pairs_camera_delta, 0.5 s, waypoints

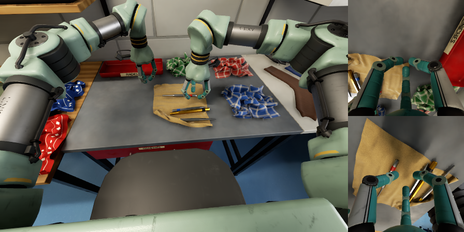R 85 -94 554, 0 62 79, 2 79 -62, 37, tips 0 -27 146, 22 13 146, -23 13 146. L -129 -177 608, 0 62 78, -72 -54 43, 15, tips 0 16 146, 14 -7 147, -13 -8 147. Base. Head -5 51. Camera 1207, 0 -62 -78

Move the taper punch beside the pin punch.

R: position x=-1 y=+80 z=-61 rotation rx=-0.1 ry=+0.0 rz=+0.0 grip=+1 thumb thumb_x=+0 thumb_y=+1 thumb_z=+0 index index_x=+0 index_y=+0 index_z=+0 middle middle_x=+0 middle_y=+0 middle_z=+0 | L: position x=+0 y=+0 z=+0 grip=+1 thumb thumb_x=+0 thumb_y=+0 thumb_z=+1 index index_x=+0 index_y=+0 index_z=+0 middle middle_x=-1 middle_y=+0 middle_z=+0 | base forward=+0 left=+0 turn_left=+0.0
